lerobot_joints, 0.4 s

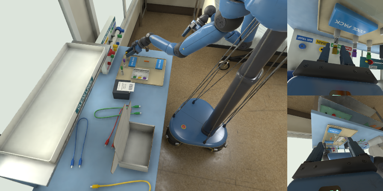R joints -11 -17 140 27 -97 -39, 359 -62 1057, 30 51 -80, -86 51 0, 78. L joints -14 27 53 -52 -59 78, 697 219 916, 56 55 -61, -70 71 0, 34. Torso joints 786. Base. Camera -78 983 1860, 36 -45 -81, -78 -63 1
{"right_j1.pos": -10.5, "right_j2.pos": -17.0, "right_j3.pos": 140.5, "right_j4.pos": 26.9, "right_j5.pos": -96.8, "right_j6.pos": -39.2, "right_grip.pos": 83, "left_j1.pos": -13.7, "left_j2.pos": 27.3, "left_j3.pos": 52.7, "left_j4.pos": -51.5, "left_j5.pos": -59.0, "left_j6.pos": 77.6, "left_grip.pos": 36, "t1.pos": 785.7, "forward.pos": 0.0, "left.pos": 0.0, "turn_left.pos": 0.0}

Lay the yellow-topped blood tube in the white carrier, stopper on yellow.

{"right_j1.pos": -10.5, "right_j2.pos": -17.0, "right_j3.pos": 140.5, "right_j4.pos": 26.9, "right_j5.pos": -96.8, "right_j6.pos": -39.2, "right_grip.pos": 83, "left_j1.pos": -13.7, "left_j2.pos": 27.5, "left_j3.pos": 52.4, "left_j4.pos": -51.6, "left_j5.pos": -58.8, "left_j6.pos": 77.7, "left_grip.pos": 12, "t1.pos": 785.7, "forward.pos": 0.0, "left.pos": 0.0, "turn_left.pos": 0.0}
